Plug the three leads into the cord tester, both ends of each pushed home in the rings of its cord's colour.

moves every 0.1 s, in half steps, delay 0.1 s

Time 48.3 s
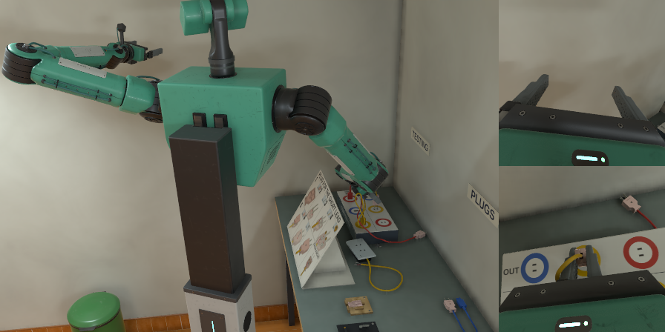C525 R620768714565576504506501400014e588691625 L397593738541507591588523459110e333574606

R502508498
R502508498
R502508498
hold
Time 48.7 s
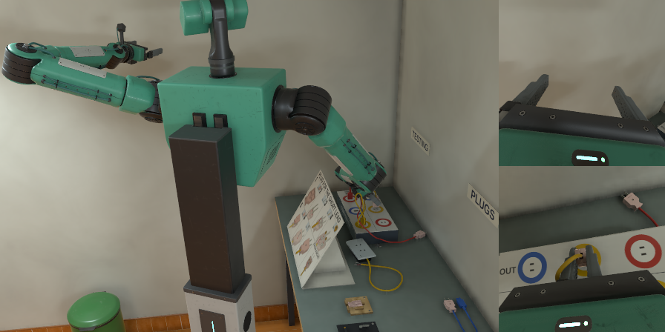C525 R620770714565576504506501400014e587691626 L397593738541507591588523459110e333574606

hold
hold
R502510498
R500518498
R500526500500500500500
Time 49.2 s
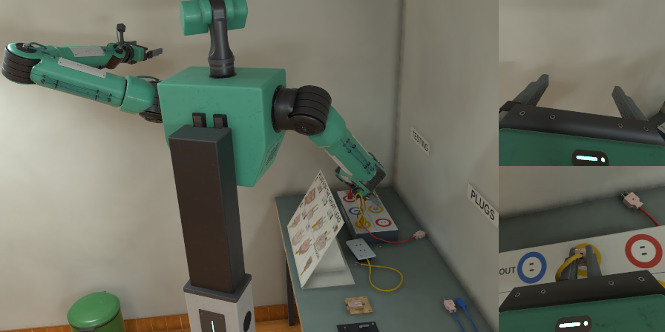C525 R620771714565576504506501400014e587691627 L397593738541507591588523459110e333574606

R502532500
R502532498
R502540498
R502546498
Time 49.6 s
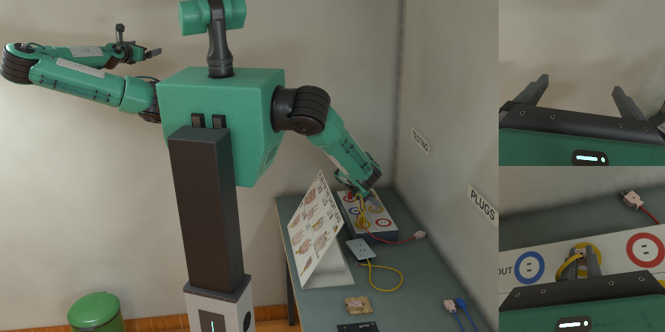C525 R619773714566575504505500400014e584691629 L396593737541506591588522459110e333573606

R502548498
R502542498
R502540498
R502528498
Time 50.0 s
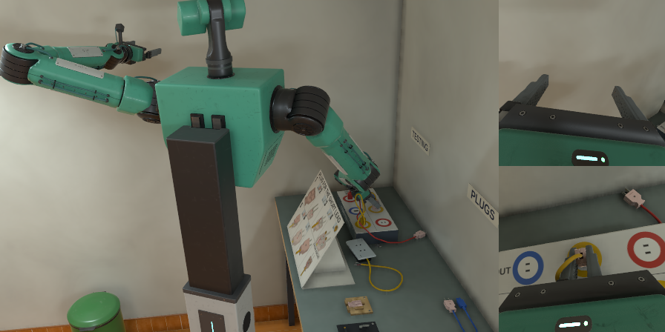C525 R620774714566575504506501400014e583691630 L396593736541506591588523459110e333573606

R502516498
R500508498e507498496
R500500498e508496500
R500498500
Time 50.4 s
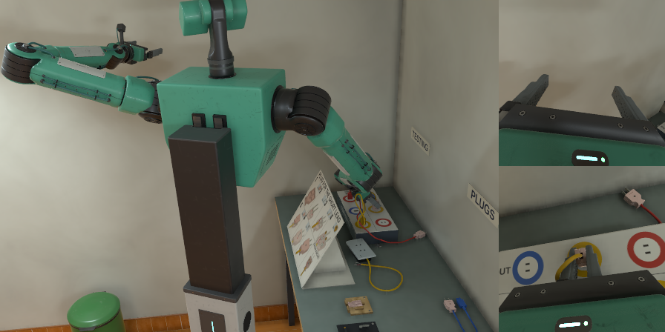C525 R620774714566575504505500400014e585692628 L397593738541507591588523459110e333573606

hold
hold
hold
R500498500500500500524
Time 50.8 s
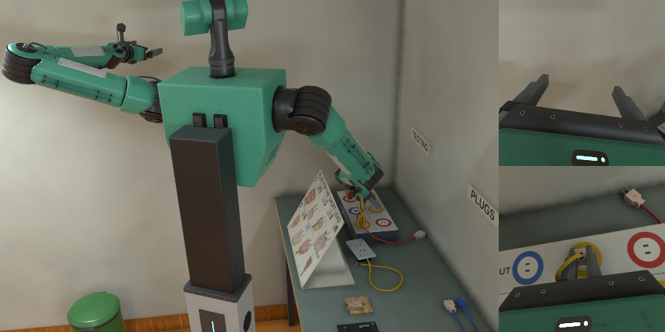C525 R620774714565576504506500400014e585691628 L397593738541507591588523459110e333574606

hold
hold
hold
R494494501
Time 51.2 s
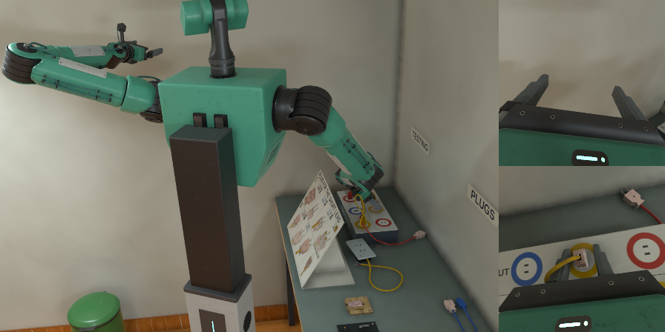C525 R620774713565576504505500400038e585691628 L397593738541507591588523459110e333574606

R486484501
R478468501
R468448503
R461428507500496500500
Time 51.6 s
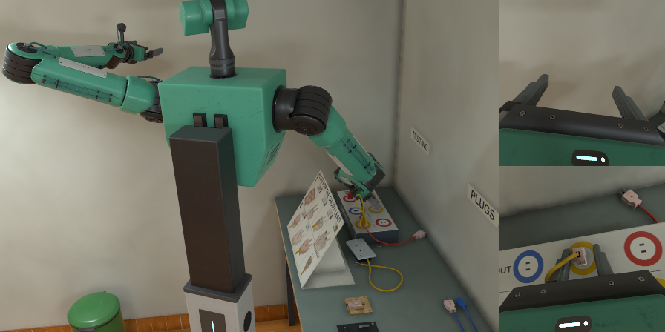C525 R618771713565576503505500400037e587692626 L397593738541507591588523459110e333574606

R462402513492482500500
R467378518483466498500e548466493
R481374517474450494500e560454495
R488486492502500498500e497500505
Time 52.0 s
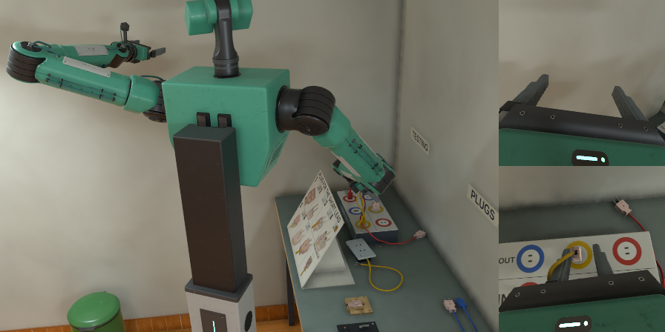C525 R617762711563578501515489402038e593690622 L400593739541507591588523459110e333574605

R484496491512516497500e483508508 L474498485
hold
hold
hold
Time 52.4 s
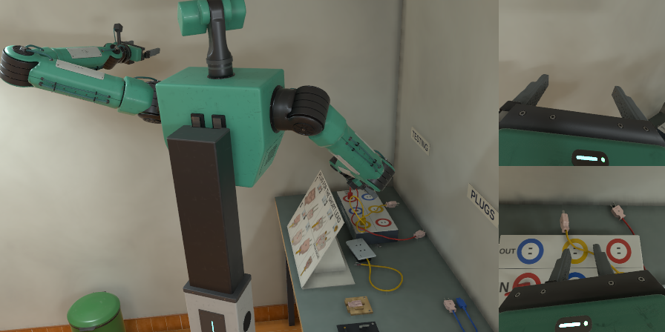C525 R613758710564577501519486403038e594689622 L394592736540506591589522459110e333574605

hold
hold
hold
hold
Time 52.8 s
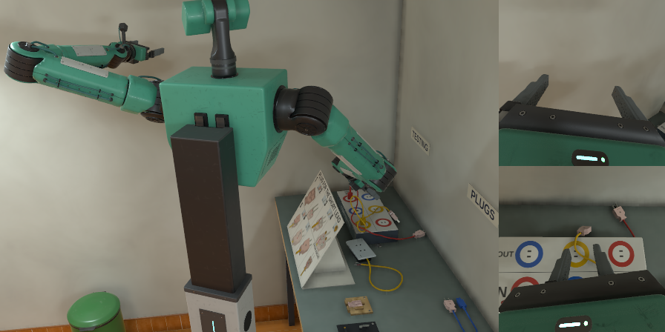C525 R616760710563577501518486403038e594689622 L398593739541507591588523459110e333574606

hold
hold
hold
R502500498
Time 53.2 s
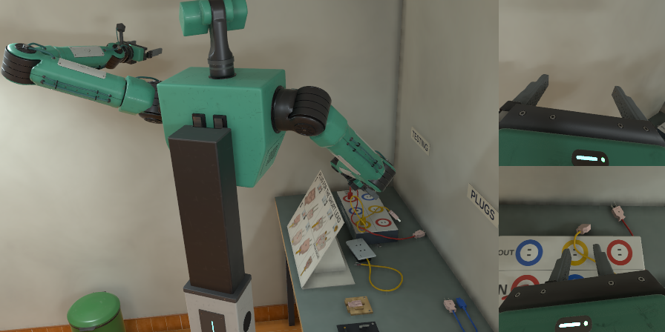C525 R615760710564577501519486403038e594689622 L396593738541507591588523459110e333574606

hold
R499496496500500500507
R501482496500498500500
R502462498498498500500
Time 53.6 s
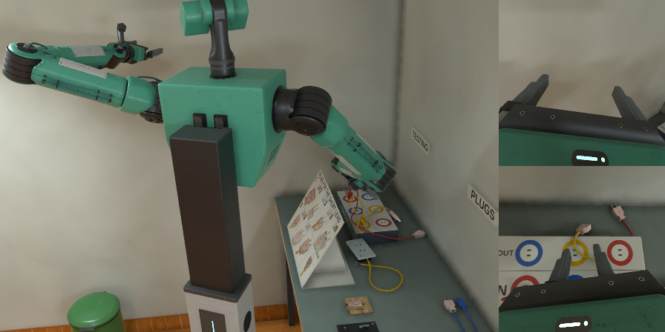C525 R615760710564577501518486403042e594689622 L397593738541507591588523459110e333574606

R503450497486488503500
R503448497472476504500
R503456495458464505500
R503464495446454508500 L501498496
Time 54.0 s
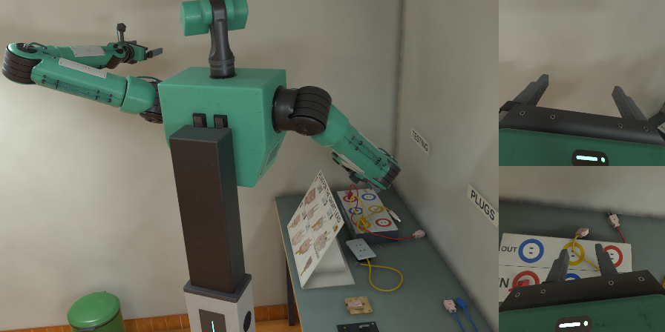C525 R615751710562578499528476407045e598686622 L397593738541507591588523459110e333574606

R505470495443450513500
R505472495444448517500e519460529
R509476494445446519500
R512476497445444521500
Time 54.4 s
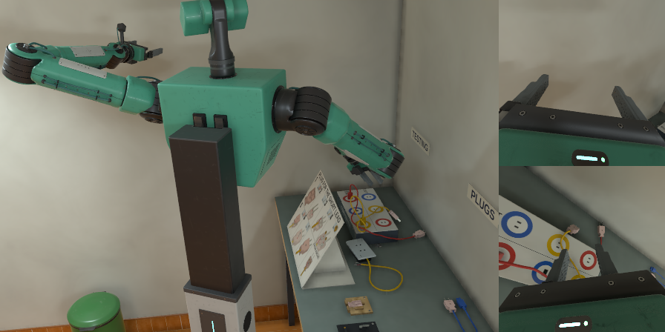C525 R616744709557581488560448439045e602678627 L397593738541507591588523459110e333574606

R514478499448444524500
R516480498452444525500
R518484498453442527500
R520486499455442529500
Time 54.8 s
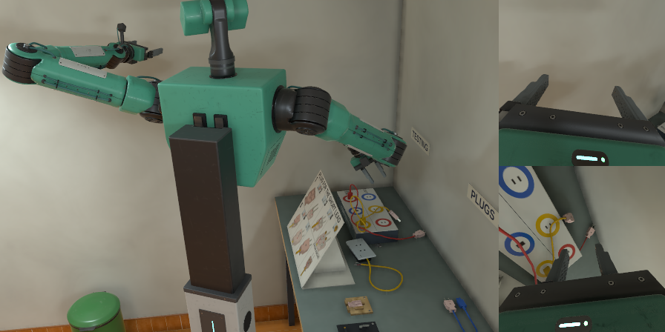C525 R619740709550584479584447491045e605671632 L397593738541507591588523459110e333574606

R523486501458442530500
R525486502460440532500
R527490502463440535500
R527490502465438537500
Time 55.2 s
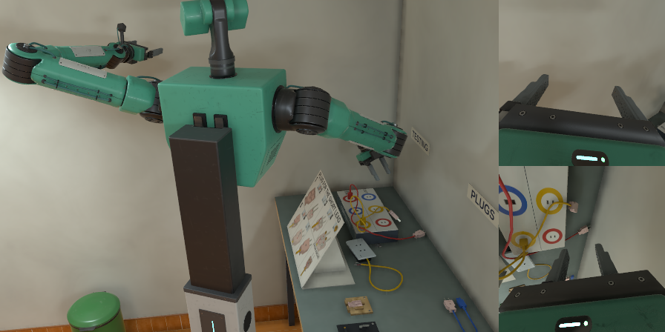C525 R623737710542586471586472543045e606665636 L397593738541507591588523459110e333574606

R527490502467438536500
R527490502469436536500
R528490504473436537500
R528492504478438538500
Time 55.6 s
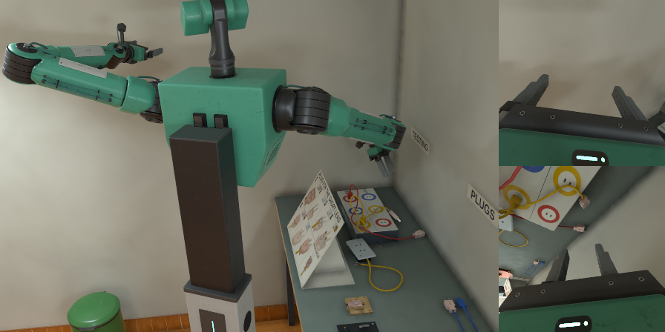C525 R629735711532588466559509580045e606660640 L397593738541507591588523459110e333574606

R525492502483448533500
R521492501487460523500
R513494501493476514500
hold
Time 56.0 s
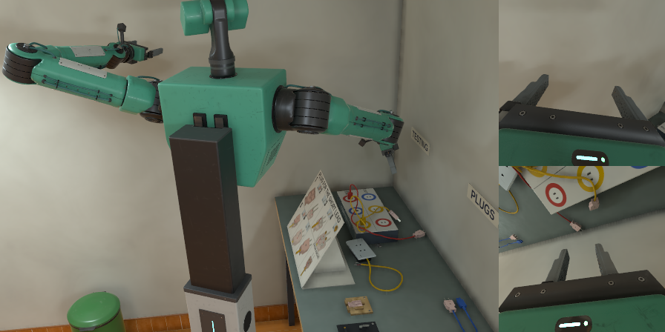C525 R635734712524590464521531593045e605657644 L397593738541507591588523459110e333574606

R502498498500498500500
hold
hold
R499504496 L501502496
